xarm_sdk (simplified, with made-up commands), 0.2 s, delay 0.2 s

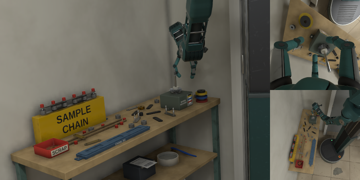R 200 -494 154, 0 0 -100, 49 87 0, 71, tips 0 -44 152, 38 22 153, -38 22 152. Base. Camera -13 1513 571, 23 -94 -23, -97 -22 -8
arm.set_servo_cartesian([199.6, -494.1, 154.0, 179.8, -0.1, 150.7])
arm.set_gripper_position(408)
arm.move_thumb(0.0, -43.9, 152.5)
arm.move_index(38.0, 21.9, 152.5)
arm.move_middle(-37.7, 21.8, 152.4)
base.move(0.0, 0.0, 0.0)

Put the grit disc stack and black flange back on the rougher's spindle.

arm.set_servo_cartesian([152.9, -525.6, 97.1, 180.0, -0.1, 142.9])
arm.set_gripper_position(411)
arm.move_thumb(0.0, -44.1, 152.5)
arm.move_index(38.1, 22.4, 152.5)
arm.move_middle(-38.1, 21.8, 152.4)
base.move(0.1, 0.0, 0.0)
